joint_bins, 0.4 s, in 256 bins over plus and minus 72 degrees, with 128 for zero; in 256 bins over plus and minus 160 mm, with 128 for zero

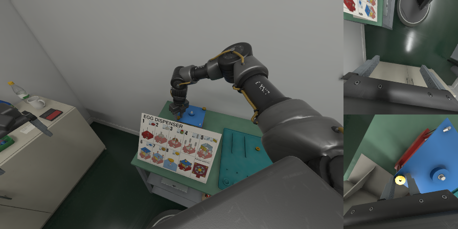R joints 96 24 -126 77 -59 12 -46, 600 -270 166, 0 0 -100, 19 -98 0, 31. L joints 139 39 -123 124 -70 31 -145, 430 280 439, 0 0 -100, -71 71 0, 110. Torso joints 899. Base. Camera 124 -30 755, 63 -26 -73, -38 -93 0

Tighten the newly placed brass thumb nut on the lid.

128 128 127 128 128 128 43 71 128 128 128 128 128 128 128 255 127 128 128 128
